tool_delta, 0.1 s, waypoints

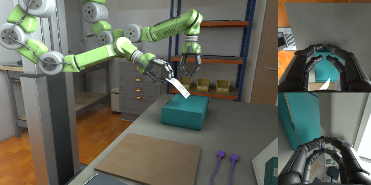R 124 160 804, 80 46 -39, 42 -89 -19, 0, tips 19 -5 146, 18 7 146, -18 6 146, -18 -5 145. L 258 168 987, 4 100 -1, 92 -4 -40, 7, tips 19 12 147, 18 -12 147, -18 -12 147, -18 12 146. Base. Camera 1189, 0 27 96, 100 -1 0

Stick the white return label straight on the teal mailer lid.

R566469478481502501501t500510495i500485493m500486493r500512494 L499500500500500500501t500501500i500500500m500500500r500500500 B500500500
